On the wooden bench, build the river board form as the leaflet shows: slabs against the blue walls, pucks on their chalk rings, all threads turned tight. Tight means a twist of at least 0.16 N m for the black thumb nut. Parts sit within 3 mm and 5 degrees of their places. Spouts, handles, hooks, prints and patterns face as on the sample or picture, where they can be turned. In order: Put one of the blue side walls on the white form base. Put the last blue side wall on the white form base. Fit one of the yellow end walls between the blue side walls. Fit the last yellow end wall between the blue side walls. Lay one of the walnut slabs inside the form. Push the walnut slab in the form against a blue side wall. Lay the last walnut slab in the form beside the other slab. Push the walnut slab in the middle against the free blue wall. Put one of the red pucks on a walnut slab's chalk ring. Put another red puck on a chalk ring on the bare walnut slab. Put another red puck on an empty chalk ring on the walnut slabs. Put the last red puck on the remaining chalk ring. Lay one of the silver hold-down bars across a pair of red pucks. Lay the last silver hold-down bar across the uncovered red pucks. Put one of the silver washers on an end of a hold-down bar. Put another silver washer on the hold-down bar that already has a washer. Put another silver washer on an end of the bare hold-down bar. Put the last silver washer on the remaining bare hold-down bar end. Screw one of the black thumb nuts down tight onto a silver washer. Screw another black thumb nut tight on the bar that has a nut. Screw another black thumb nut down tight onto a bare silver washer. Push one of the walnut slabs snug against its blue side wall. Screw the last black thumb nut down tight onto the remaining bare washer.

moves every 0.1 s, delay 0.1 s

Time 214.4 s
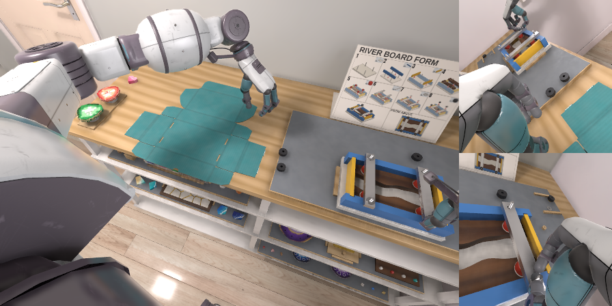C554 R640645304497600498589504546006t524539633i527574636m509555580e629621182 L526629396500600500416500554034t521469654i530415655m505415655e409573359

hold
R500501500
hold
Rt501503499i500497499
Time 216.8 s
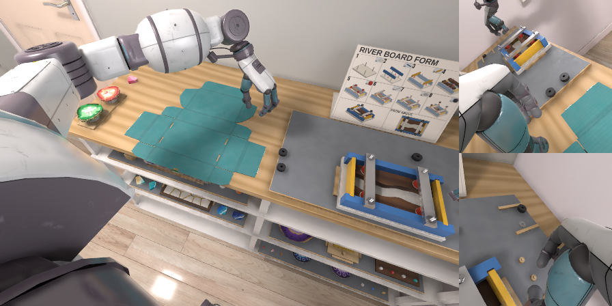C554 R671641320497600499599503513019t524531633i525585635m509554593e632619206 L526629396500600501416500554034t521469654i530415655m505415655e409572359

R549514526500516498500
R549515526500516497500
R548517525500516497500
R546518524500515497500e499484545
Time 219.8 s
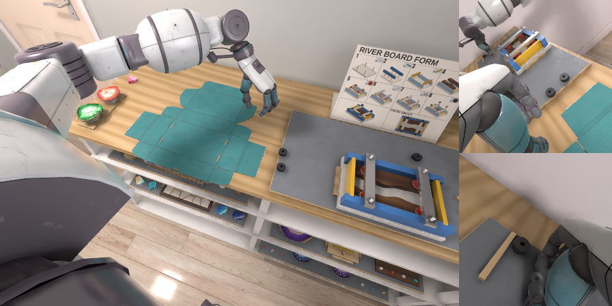C554 R711663341501600500595499470008t524537633i526578635m509554593e628607248 L526629396500600500416500554034t521469654i530415655m505415655e409573359

Ri501495500
Rt500503500i501495500
Rt500500499i500499499
Rt500502498i500498498m500500496
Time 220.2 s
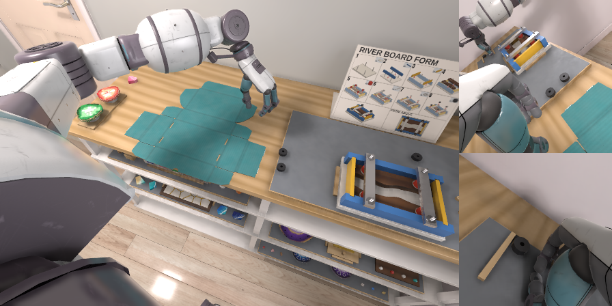C554 R711663341501600500595499470006t524539634i527575636m509554593e628607248 L526629396500600500416500554034t521469654i530415655m505415655e409573359

hold
Rt500504499i500496499m500500496
Rm500500496
Rm500500496
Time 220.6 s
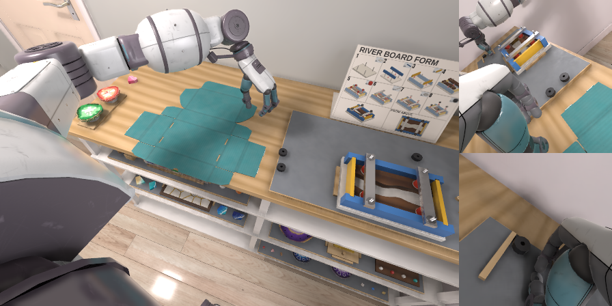C554 R711663341501600500595499470006t524539633i527575635m509555588e628607248 L526629396500600500416500554034t521469654i530415655m505415655e409573359

Rm500500496
R500500500m500500496
R500497500
R500493500m500501497
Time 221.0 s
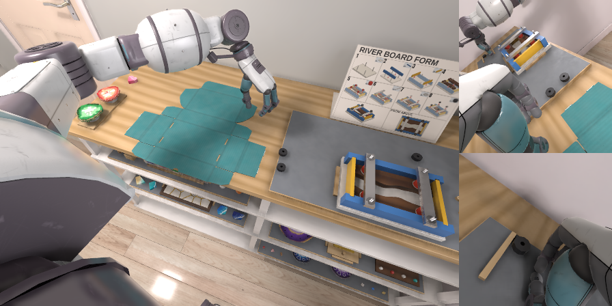C554 R711663341501600500595499470006t524539633i527575635m509555583e628607248 L526629396500600500416500554034t521469654i530415655m505415655e409572359

R500487500
R497482500i501497499
R489477500500497500500t500503499i500498499m500499501
R478473500500494500500m500499503
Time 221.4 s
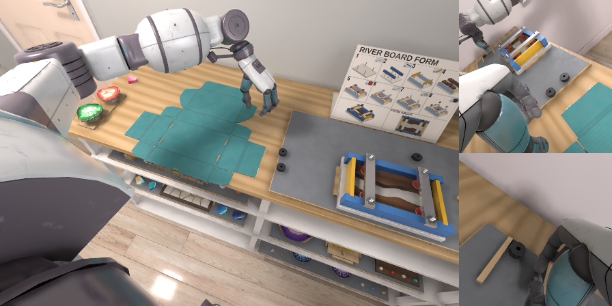C554 R710657341501600500595499470006t524539634i527575636m509556581e629607247 L526629396500600500416500554034t521469654i530415655m505415655e409572359

R467472499500491500500
R458472499499489500500m500500502
R452475499499488501500t501503499e500512478
R449478500499487501500i501497499e500511479
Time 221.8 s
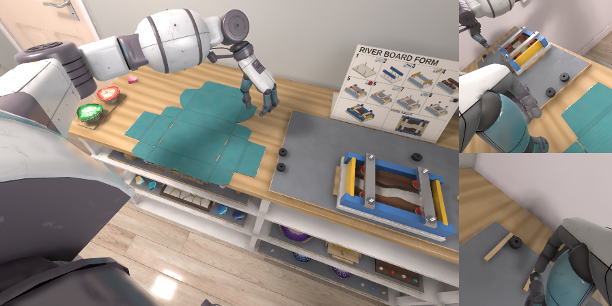C554 R696646341502600500599498483006t524539634i527575636m509555584e629611240 L526629396500600500416500554034t521469654i530415655m505415655e409573359

R448483499500487501500t501504498i501496498m500500499e498511481
R447488500500486501500m500500498e496512484
R447492500499486501500e495512485
R448497500499486501500m500500498e494512487
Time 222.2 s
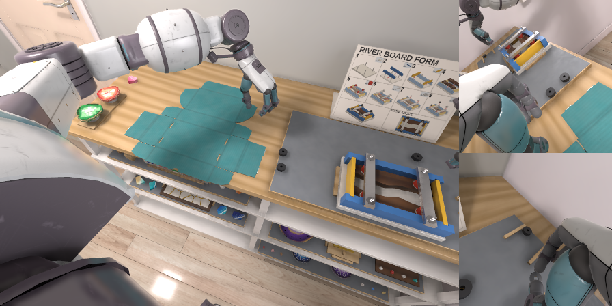C554 R675639341502600501600498502006t524539633i527575636m509555583e629616232 L526629396500600500416500554034t521469654i530415655m505415655e409572359

R453500500499488502500e493510489
R460500500500490501500e494508491
R470500500500492501500
R478503499500494501500
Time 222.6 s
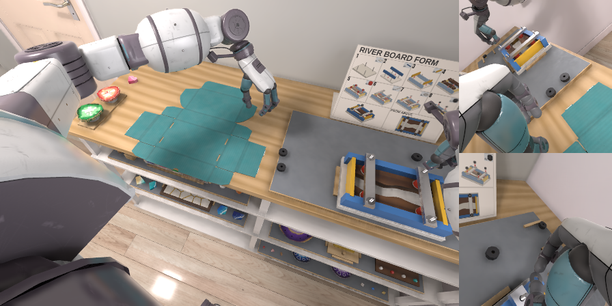C554 R657638341502600500598498518006t524539633i527575636m509555581e627620227 L526629396500600501416500554034t521469654i530415655m505415655e409572359

R489503500
R496505501t500503499i500497499
R500505501m500500502
R500503500m500500503
